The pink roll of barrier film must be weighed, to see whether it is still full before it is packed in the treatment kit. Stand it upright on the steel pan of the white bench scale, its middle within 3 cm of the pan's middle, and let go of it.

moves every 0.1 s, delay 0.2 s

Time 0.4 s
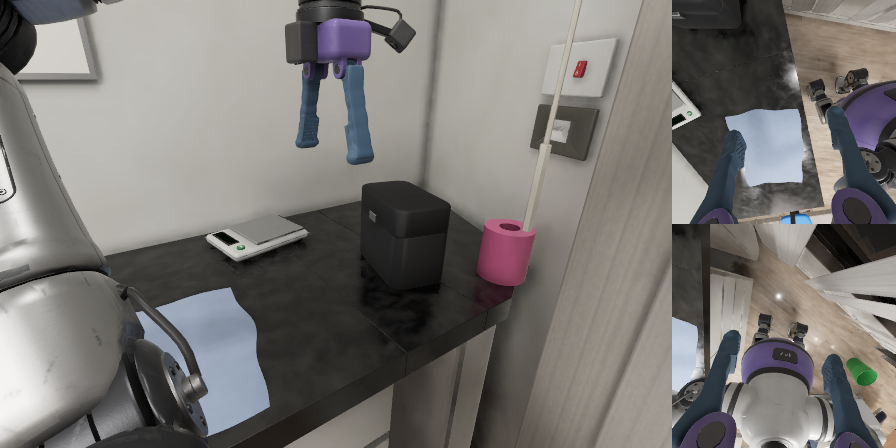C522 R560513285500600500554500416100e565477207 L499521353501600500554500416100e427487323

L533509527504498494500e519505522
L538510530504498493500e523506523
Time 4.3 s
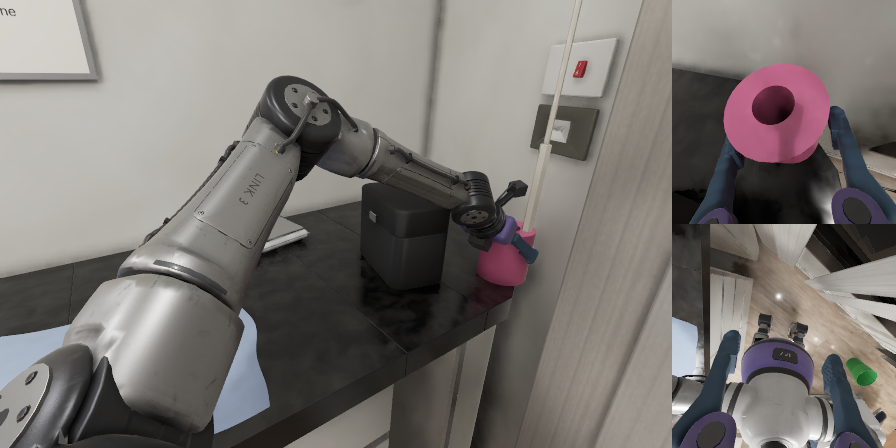C522 R560513285500600500554500416100e564477207 L586581412558564549565500424100e486514356

L500500500500500499460
L500500500500500500460
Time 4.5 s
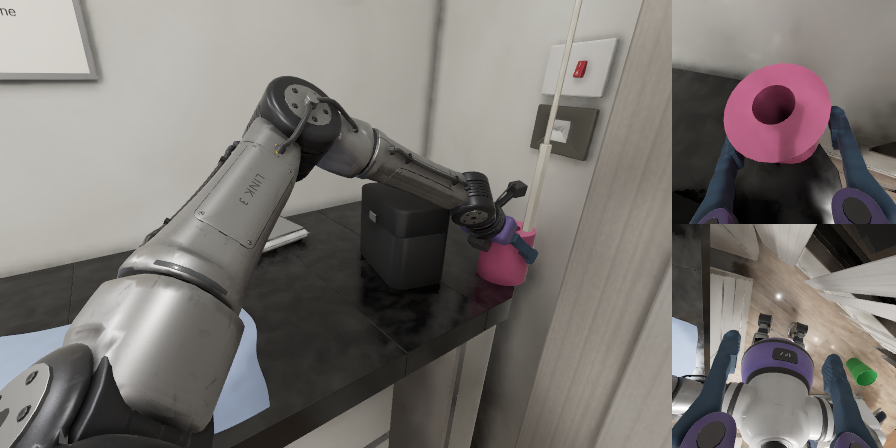C522 R560513285500600500554500416100e564477207 L586581412558564550565500424100e486514355

L500500500500500500460
L500500500500500500490
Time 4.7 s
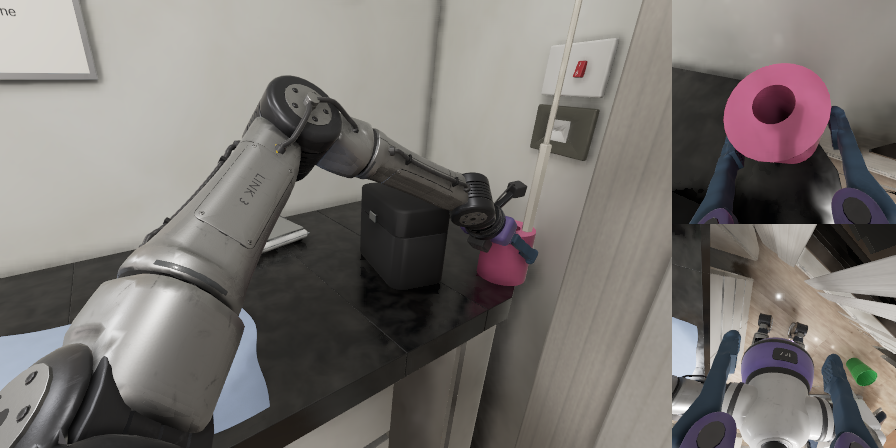C522 R560513285500600500554500416100e564477207 L586581412559564550565500424093e486514356

L500500500500500500490
L500499500500500501490
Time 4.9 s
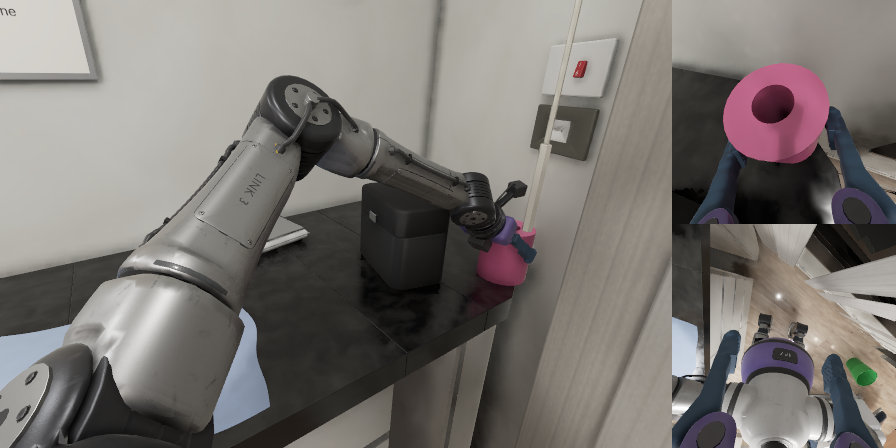C522 R560513285500600500554500416100e564477207 L586581412559564550565500424091e486514356

L499494500500500501490
L499487499
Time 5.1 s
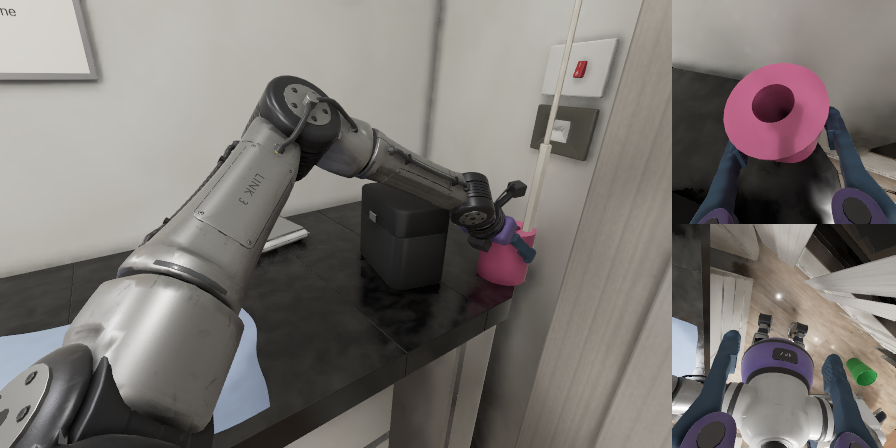C522 R560513285500600500554500416100e564477207 L586581412559564550565500424091e486514355

L497481497
L496480496
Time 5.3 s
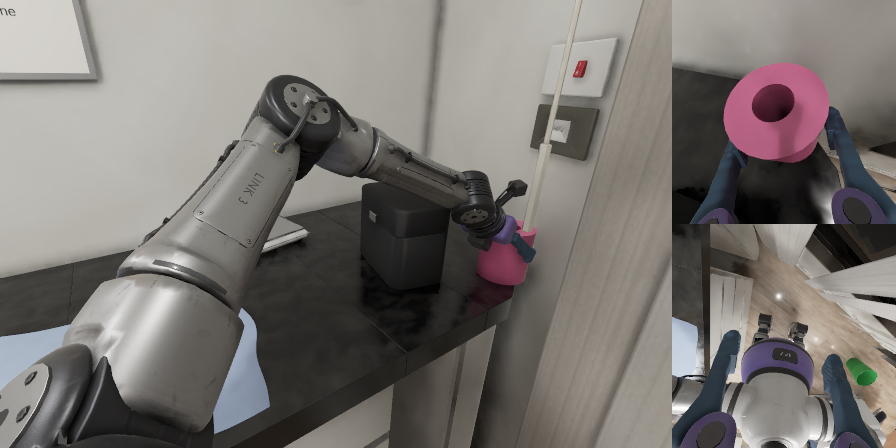C522 R560513285500600500554500416100e564477207 L585580412558565550565500424091e485514355

L497487497
hold
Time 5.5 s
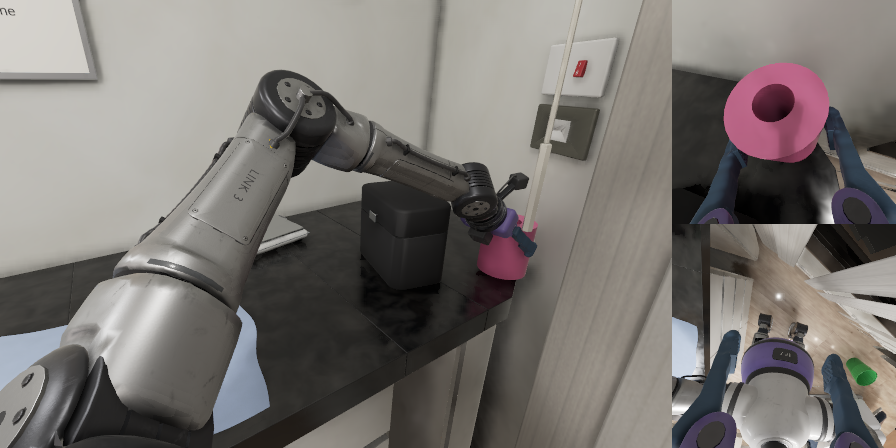C522 R560513285500600500554500416100e564477207 L585575412558565550565500424091e483511355

hold
L497488500500499499500
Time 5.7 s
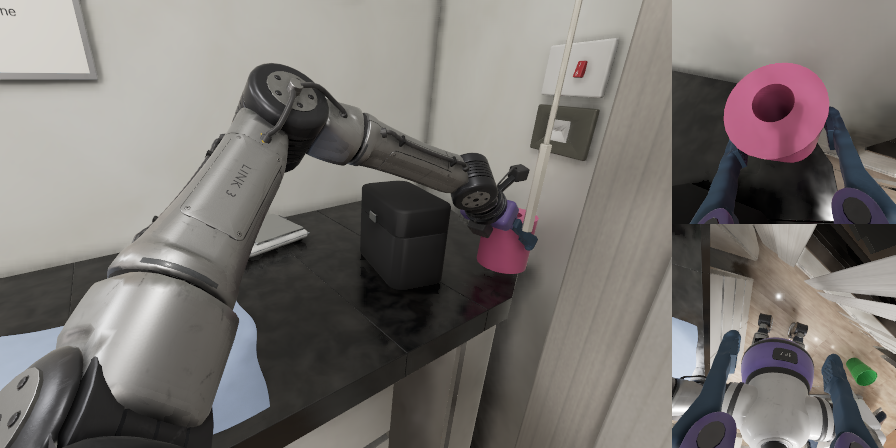C522 R560513285500600500554500416100e564477207 L584573411558565550565500424091e482511355

L494475500500497499500
L491463503500494500500e489492498
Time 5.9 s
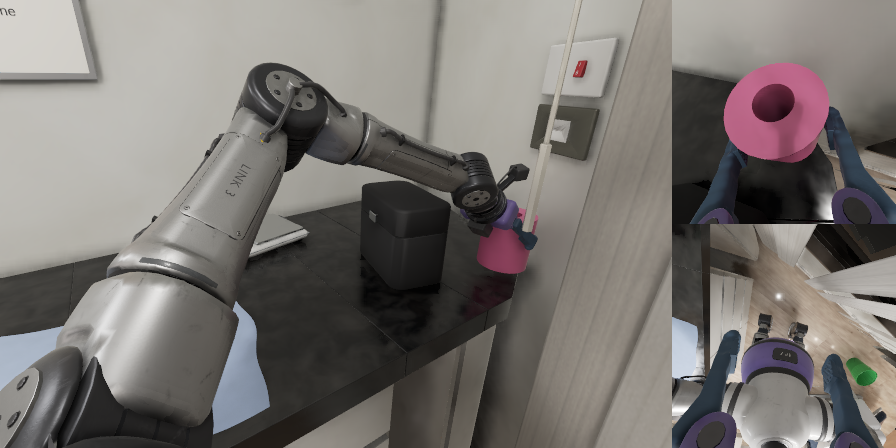C522 R560513285500600500554500416100e564477207 L584573411558565550565500424091e481510354

L488457509500491500500e490492497
L485455514500488500500e494489495
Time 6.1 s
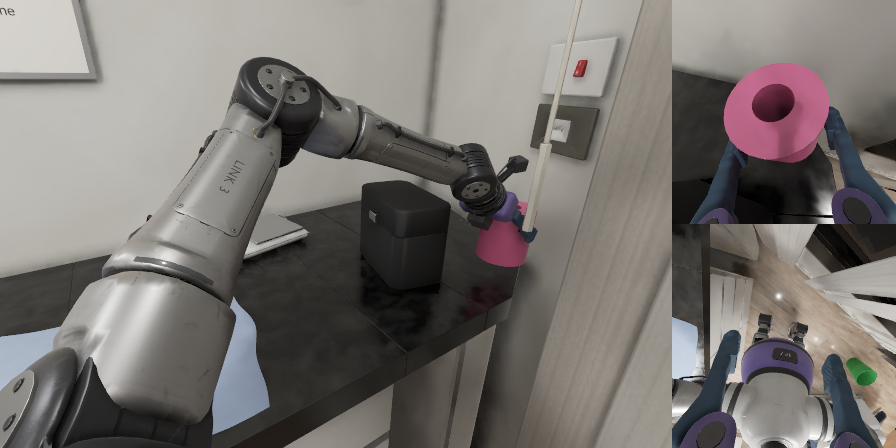C522 R560513285500600500554500416100e564477207 L582566411557564551567500426091e479508354

L483454517501486500500e496492496
L479455519501485500500e497492496
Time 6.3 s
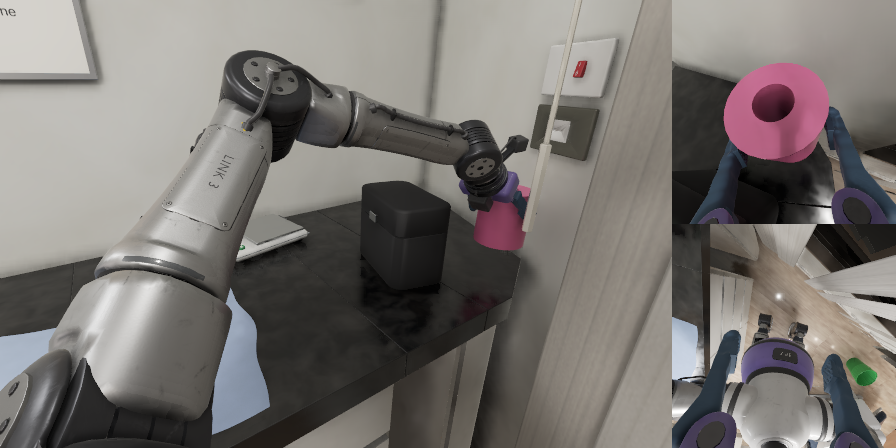C522 R560513285500600500554500416100e564477207 L579556414552564556573499432091e477506353

L473460520500484500500
L467464520500484499500
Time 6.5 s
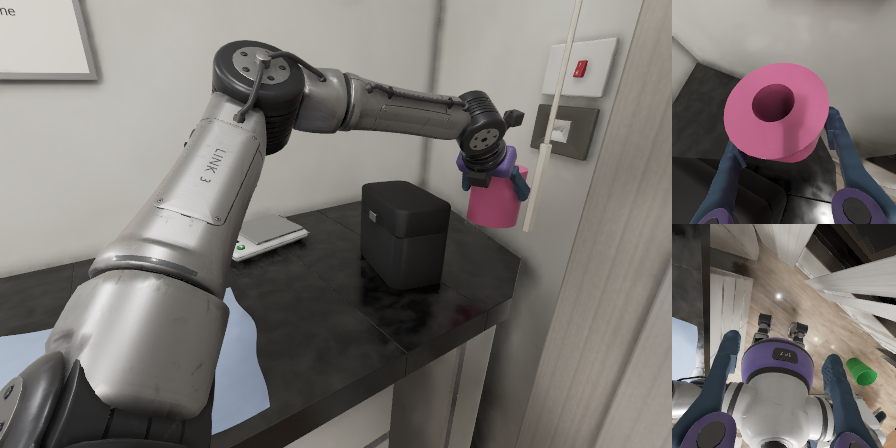C522 R560513285500600500554500416100e564477207 L575546418546564561580500440091e476504352

L462469520500484500500e488497499
L456476519500484500500e485500502
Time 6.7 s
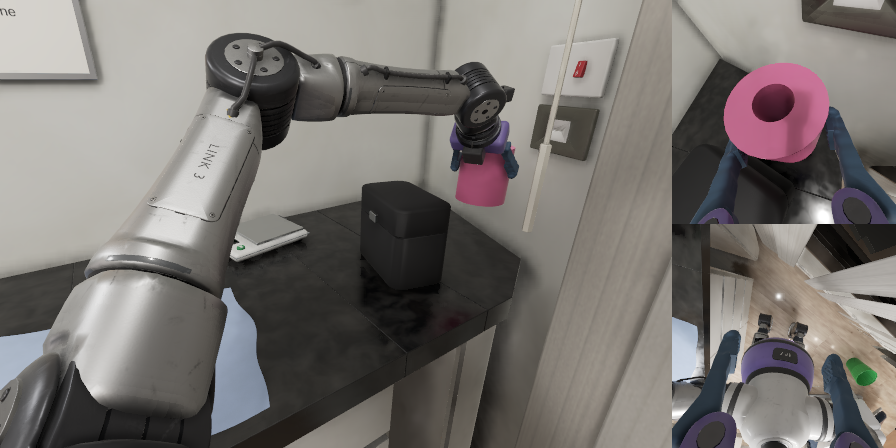C522 R560513285500600500554500416100e564477207 L569537422538565566587499451091e475502351

L453483519501484500500
L451488517501485500500
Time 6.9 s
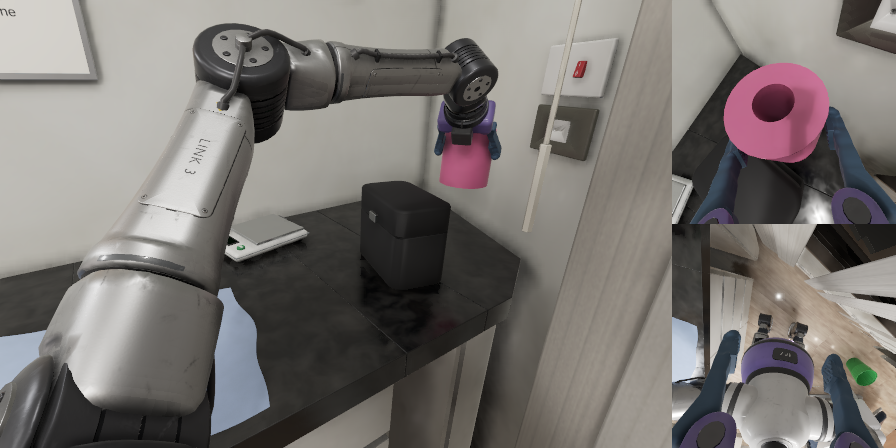C522 R560513285500600500554500416100e564477207 L560531427530565570592499462091e471502351

L450492515500485500500
L449497515500486500500
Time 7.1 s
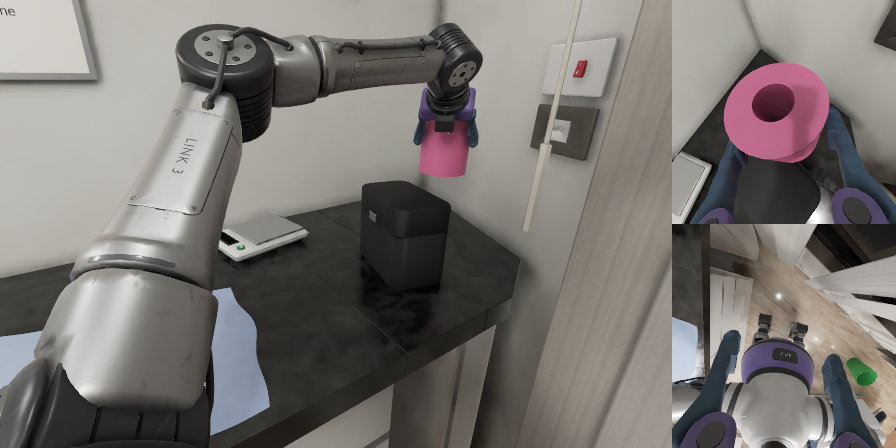C522 R560513285500600500554500416100e564477207 L551528430523564573596499471091e469501351

L449501515500486500500
L449505514500486500500
